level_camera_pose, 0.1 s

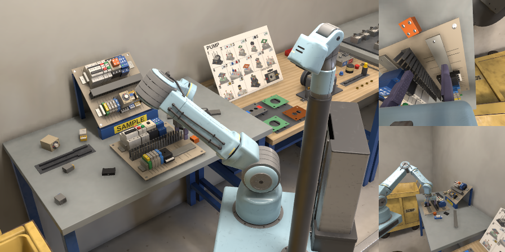R -44 1005 1448, -2 100 0, 49 1 -87, 60. Base. Camera 1089, -2 55 83, 100 3 0
R489751612498600500549501413060 B500500500

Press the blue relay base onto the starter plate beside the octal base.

R497751622499600500544501410050
